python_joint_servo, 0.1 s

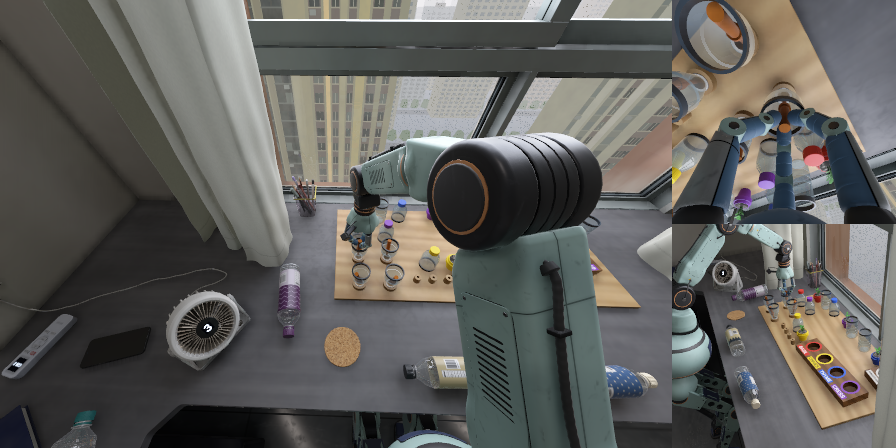R joints -15 30 90 -4 50 -6, 502 141 107, 0 0 -100, 91 41 0, 9, tips 0 -12 147, 12 7 146, -10 6 147. Torso joints 204. Base. Camera 55 212 691, 67 1 -74, 2 -100 0
arm.servo_j([-0.269, 0.519, 1.576, -0.068, 0.875, -0.110])
arm.gripper.move(0.009)
arm.move_thumb(0.000, -0.012, 0.147)
arm.move_index(0.012, 0.007, 0.146)
arm.move_middle(-0.010, 0.006, 0.147)
torso.move(0.204)
base.move(0.000, 0.000, 0.000)

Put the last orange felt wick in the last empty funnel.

arm.servo_j([-0.269, 0.521, 1.576, -0.068, 0.873, -0.110])
arm.gripper.move(0.000)
arm.move_thumb(0.000, -0.011, 0.146)
arm.move_index(0.010, 0.006, 0.146)
arm.move_middle(-0.009, 0.005, 0.146)
